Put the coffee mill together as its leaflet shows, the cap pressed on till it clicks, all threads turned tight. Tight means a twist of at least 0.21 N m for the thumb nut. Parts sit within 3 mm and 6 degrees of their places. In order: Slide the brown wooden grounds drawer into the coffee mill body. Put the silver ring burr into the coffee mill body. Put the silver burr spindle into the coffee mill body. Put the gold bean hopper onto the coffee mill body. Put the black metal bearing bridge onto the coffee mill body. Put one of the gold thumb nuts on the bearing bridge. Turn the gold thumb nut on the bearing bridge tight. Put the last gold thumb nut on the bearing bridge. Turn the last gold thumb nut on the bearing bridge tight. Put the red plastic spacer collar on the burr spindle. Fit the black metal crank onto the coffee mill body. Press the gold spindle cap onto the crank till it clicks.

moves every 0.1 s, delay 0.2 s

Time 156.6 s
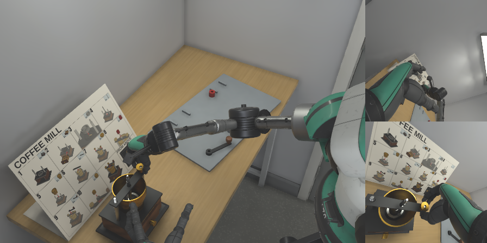C543 R469721440499600500436500577023t513527625i523565625m507565625r490543557l478542552e547706471 L489670368506482598599489492096t515512623i521394624m504394625r487393622l472396602e571734299

R501500501500446499500t500498500i500504500m500503500
R501499501500444499500i500502500
R501500500499444500500
R500500500499444500500t500499500m500501500r500500502l500499501
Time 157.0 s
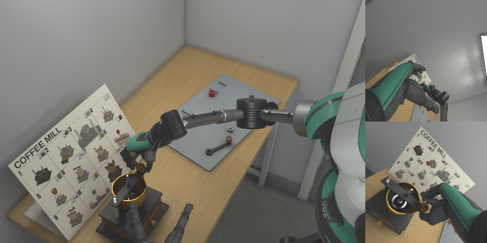C543 R469722440500600501404500529029t514524625i523568625m507568625r490542558l478542552e553705481 L489670368506482598599489492096t515512623i521394624m504394625r487393622l472396602e571734299

R500499501499444500500t501500500i500501500r500498503l501498505
R500499501499443500500r500499506
R500499501498443500500r500499505l500499502
R500500500498443500500r500500504l500500502
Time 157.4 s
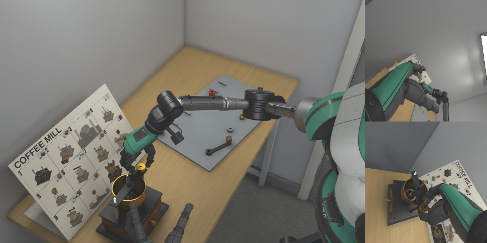C543 R469722440501600501412501452030t514524625i523569625m507569625r490541560l479540555e560702488 L489670368506482598599489492096t515512623i521394624m504394625r487393622l472396602e571734299

R500500499499444500500
R500500498499444500500t501504500i500498500m500497500r500500502l501500503
R501499498499444500500t501505500i500495500m500496500
R501499498500447500500
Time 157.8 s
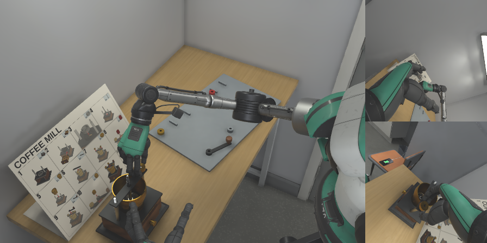C543 R469722440500600501474501403030t514524625i523570625m507569625r490540565l478539558e551699481 L489670368505482598599489492096t515512623i521394624m504394625r487393622l472396602e571734299

R501499499500465500500t500504499i500499500m500499500
R501499499500488499500t500509498i500499499m499498499r500500498l500500499
R501500500501519499500t500513496i500497498m499496498r500500497l500500497
R500499500501542500500
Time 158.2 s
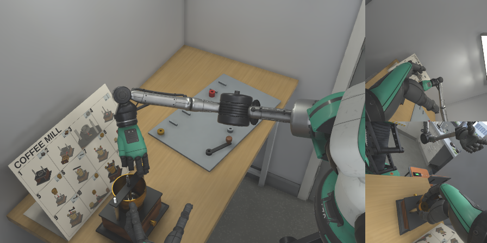C543 R469722440500600499534499406024t516527625i523566625m507565625r490540566l479539559e538689467 L488670368506482598599489492096t515512623i521394624m504394625r487393622l472396602e571734299

R501499501501554500500t501514496i499496499r500500497l501501497e537528543
R501498500500557500500t503515495i499495499m500495498r500500497
R501498499500557500500t503516495i499493499m500494498l501501498
R500498499499556500500t504516495r500500497l500500498
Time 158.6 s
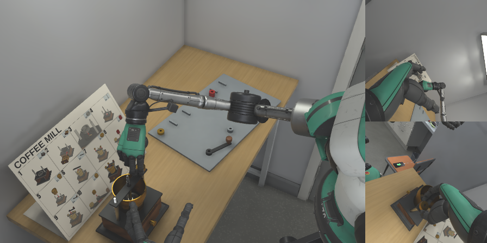C543 R469722440500600501477501403021t514530624i524566624m506565624r490540562l479540556e547697477 L489670368506482598599489492096t515512623i521394624m504394625r487393622l472396602e571734299

R500498499499556501500t504517495i499492498m500493497l500500498
R500498498500556501500t504516495m500494498r500501497l500500498
R500498498500556500500t504515496i498493498m500495498l500501498
R500499498500556500500t504514497i498494499m500496499r500501498
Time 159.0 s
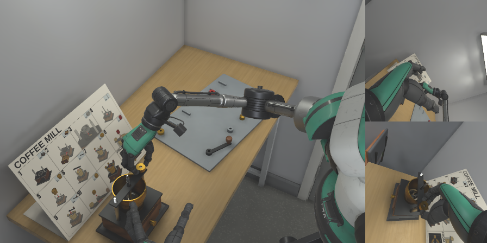C543 R469722440501600500414501450020t514530624i524565625m506563624r490540559l479540553e559701488 L489670368506482598599489492096t515512623i521394624m504394625r487393622l472396602e571734299

R499499498501556500500t504513497r500501498l500501499
R499499498501557500500t504512497i499495499m500497499
R499499498501557500500t504511497i500497499m500498499r499501499
R499499498501553500500t503507498i500498499m500499499
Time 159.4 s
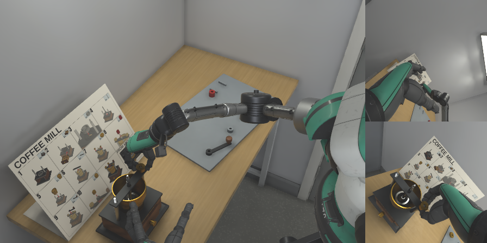C543 R470722440501600499404501526021t514529624i523565625m506563624r490542557l478542551e557703485 L489670368506482598599489492096t515512623i521394624m504394625r487393622l472396602e571734299

R499499499502535500500t501503500i500499500m500499500r500501500
R499499499502516499500t500499500i499500500m501500500r501500500
Ri500501500m500501500
Rt501499500i500502500m500502500r500499500
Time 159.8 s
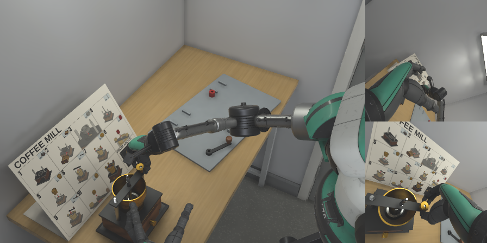C543 R469722440500600500436500577022t513528625i524565625m505564624r490542556l478542551e547705472 L489670368506482598599489492096t515512623i521394624m504394625r487393622l472396602e571734299

R500500500500500500500t501498500i500503500m500502500
Rt501498500m500502500
R500500500500497500500t501498500i500501500
R500499500500478500500m500501500r500499502l500499502e511497518
R500499501500457500500m500501500r500499504l501498503
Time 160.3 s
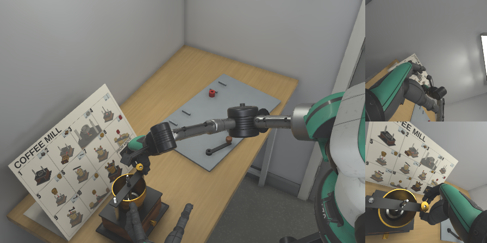C543 R469722439500600500437500578028t514525625i523568625m506567625r490541557l478542551e546705471 L489670368506482598599489492096t515512623i521394624m504394625r487393622l472396602e571734299

R501499502500446500500i500501500m500502500l500498505
R501499501499444500500r500500506l500500504
R500499500499444501500m501501501l500500502
R500499500499444501500t501500500r500500504l500500502
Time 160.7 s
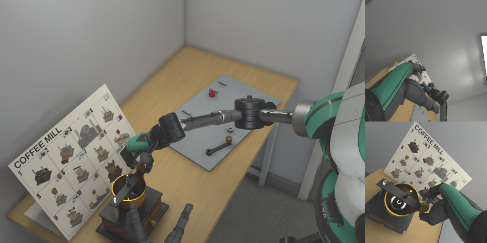C543 R469722440501600501408501538030t514524625i523569625m506568625r490540560l479540554e553704481 L489670368506482598599489492096t515512623i521394624m504394625r487393622l472396602e571734299

R500499500499444501500
R500499501499444500500r500500502l500500502
R499499501498444500500
R499499500498444500500
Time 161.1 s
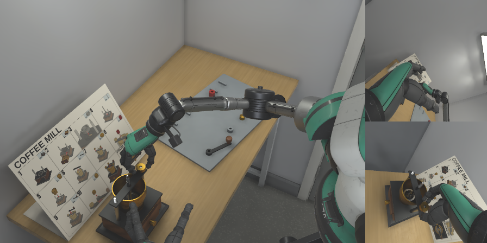C543 R469722439501600501408502460031t515524625i523570625m507570626r490540565l478540558e560702489 L489670368506482598599489492096t515512623i521394624m504394625r487393622l472396602e571734299

R500499499498444501500l501499501
R500499498499444501500t500503500i500498500m500496500
R500500499500444500500t500505500i500496500m500495500
R501499499500447500500
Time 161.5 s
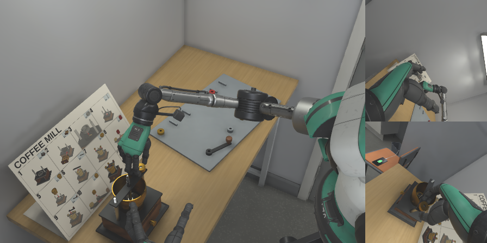C543 R469722440501600500464500407031t515524625i523570625m507570626r490540566l478540559e551699482 L489670368505482598599489492096t515512623i521394624m504394625r487393622l472396602e571734299

R501499499500465500500t500503499i501500500m500498499
R501499499501488500500t500510497i500498499m499496498r500500498l500500499
R500500500501518500500t501516495i499495498m499494497r500500497l500500497
R500500501501542500500t501518495i499494498m499494497l501500497e528524537
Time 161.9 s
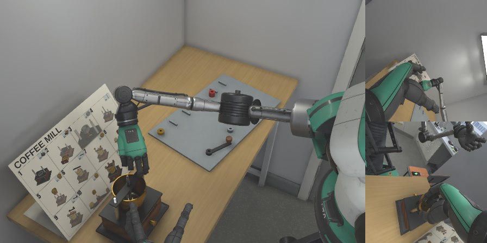C543 R469722440500600499532499405024t515526625i523566625m507565625r491540566l479539560e538689467 L488670368505482598599489492096t515512623i521394624m504394625r487393622l472396602e571734299

R501499501500555500500t502519495i499494499m500493498r500500497
R501498500500557500500i499493499m500493498r500500497l501501497
R501498499500557500500t503517495i499492498
R501499499500557500500t503515496r499500497l500500498
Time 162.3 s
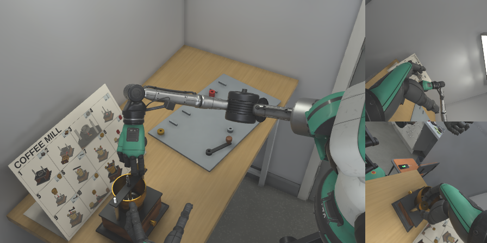C543 R469722440500600501487501401020t514530624i524566625m506563624r491540563l479539557e547696478 L489670368506482598599489492096t515512623i521394624m504394625r487393622l472396602e571734299

R501499498500557501500t503512497i499495499m500495499r499500497l500500498
R500499498500557501500t503509498i499497500m500497499l500500498
R500499498500556501500t503508498i499498499m500498499r500501497
R500499498500556501500t503506498i500499499m500499499l500501499
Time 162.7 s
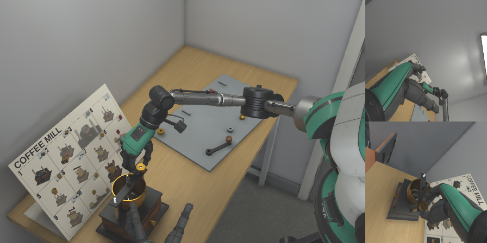C543 R469722440501600501419502441020t514529624i524565625m506563625r490540560l479539554e559700489 L489670368506482598599489492096t515512623i521394624m504394625r487393622l472396602e571734299

R499499498500557501500t503504499r500502499
R499499498500557501500t503505499l500501500
R499499498501557500500t503510498i499497500m500497499
R499499498501553500500t502510498
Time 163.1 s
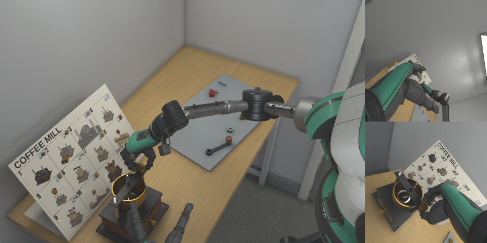C543 R469722440501600500401501517022t514528624i524566624m506563624r490541557l479540552e557702486 L489670368506482598599489492096t515512623i521394624m504394625r487393622l472396602e571734299

R499498498501536501500t501503500i500499500m500499500e480498474
R499499499501513501500t500499500i500501500m500501500
R499499500501482501500t501498500i500502500m500501500
R499499500500458501500t501498500i500503500m500502500
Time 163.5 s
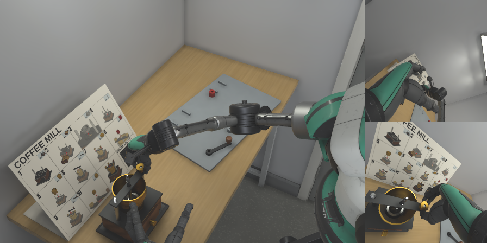C543 R470722440501600499434501575022t513528624i523566625m506564625r490542557l478541552e547703473 L489670368506482598599489492096t515512623i521394624m504394625r487393622l472396602e571734299

R500499500500447501500t501498500
R500498501500444501500i500500499m500501500
R500498501499444501500i500498500e523491528
R500498500499444501500t500499500i500499500m500502500r500499503l500499502
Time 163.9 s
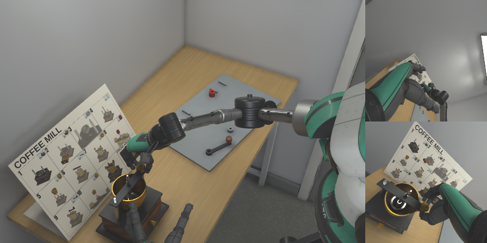C543 R469722439501600500408501538027t514525625i523568625m506566625r490542557l478541552e553703482 L489670368506482598599489492096t515512623i521394624m504394625r487393622l472396602e571734299

R500499500499444501500i500501501m500503500r500497503
R500499500498444501500t501499500r500499506l500499505
R500499501498445500500t501500500i500502501
R500499501499445500500m501501500l501499504
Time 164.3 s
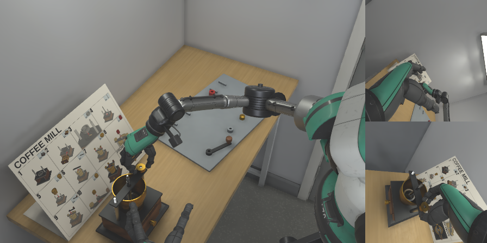C543 R469722439501600502408502460029t514524624i523567625m506568625r490540560l478540554e560700490 L489670368506482598599489492096t515512623i521394624m504394625r487393622l472396602e571734299

R499499499499444500500r500500502
R500500499499444500500r500500502
R500500499499444501500r500500502l500500501
R501500499500447501500t500503500i500496500m500498501
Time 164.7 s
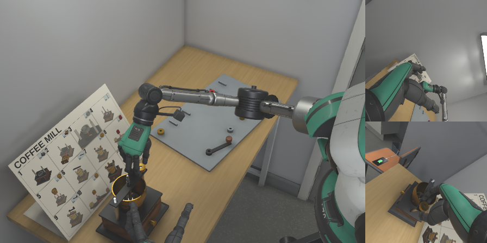C543 R469722440501600501465501406031t515524624i523569626m506570625r490540564l479539558e551697483 L489670368506482598599489492096t515512623i521394624m504394625r487393622l472396602e571734299

R501499499500465500500t500505500i500495500m500496501
R501499499501485500500m500495500
Rt500505499i500498499m500499499
Rt500504499m500498499
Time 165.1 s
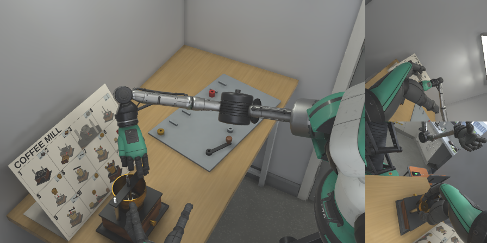C543 R469722439500600499532499405027t515525625i523566626m507568626r490540566l479539559e538688468 L488670368505482598599489492096t515512623i521394624m504394625r487393622l472396602e571734299

R500500500m500499500
Rt501505499i500497500
R500499500500504500500t501510498i500495499m500497499r500500498l500500499
R500499500500522500500t501515496i499492498m499494498r500500497l501500497
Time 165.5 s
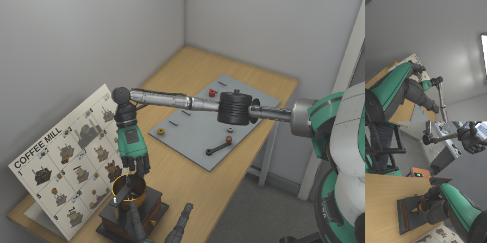C543 R469722440500600500535500406024t515526625i523565625m507565625r490540566l479539559e538688467 L489670368506482598599489492096t515512623i521394624m504394625r487393622l472396602e571734299

R500500501500542500500i499493498m499495498
R500499501500553500500t502512497i499495499m500497499r500500497l501501497e537524542
R500499501500556500500t502509498i499496499m500499499r500500497l501501497
R500499500500556500500t502507499
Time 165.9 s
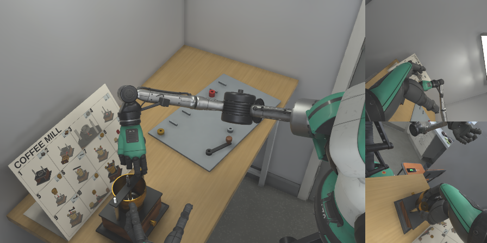C543 R469722440500600501506501400021t514528624i524564625m506563625r490540563l479539557e543693474 L488670368506482598599489492096t515512623i521394624m504394625r487393622l472396602e571734299

R500499500499556500500t502506499i499496499r500500497l500500498
R500499500499556500500t502506499m500499500l500501498
R500499499500556500500t502505499i499497499r500501498
R500499499500556500500l500501500
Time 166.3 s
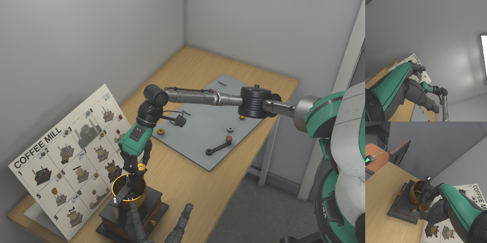C543 R469722440501600501433501426022t514528624i524564625m506564624r490540560l479540554e557699488 L489670368506482598599489492096t515512623i521394624m504394625r487393622l472396602e571734299

R500499499500556500500t502504499r499501501l500500501
R500500499501556500500m501500500l500499502
R500500500501556500500t502504499r500500502
R500500500501557499500t502506499m500499500r500500501
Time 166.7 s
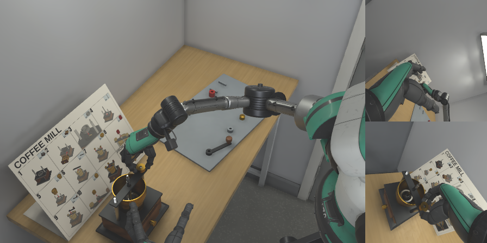C543 R469722440501600499400501497022t514527624i524564625m506564625r490541559l479541553e559700489 L489670368506482598599489492096t515512623i521394624m504394625r487393622l472396602e571734299

R500500500501554499500t502505499
R500500499501535499500t500502500i500499500m500499500r500500499e479498473
R500500499501512499500t500499500i500501500m500501500
R500500500501482499500i500502500m500502500
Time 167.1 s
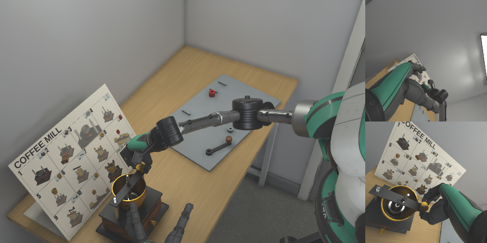C543 R469722440499600499427500569022t515527624i523564625m506565625r490541560l479540555e549703476 L489670368506482598599489492096t515512623i521394624m504394625r487393622l472396602e571734299

R501500501500458499500t500498500i500503500m500502500
R501500501500446499500t500497500i500503500m500503500
R501499501500444500500
R500499501499444500500i500502500r500500501e524491528
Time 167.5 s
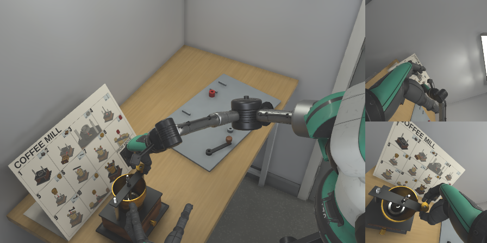C543 R469722439500600500417500556026t514525625i524566625m506567625r490541560l479540555e551702479 L489670368506482598599489492096t515512623i521394624m504394625r487393622l472396602e571734299

R500499500499444500500t501500500i500502500r500500502l500500502
R500499500499444500500r500499504l500500503
R500499501499443501500r500499505
R500499501498443501500r500499503
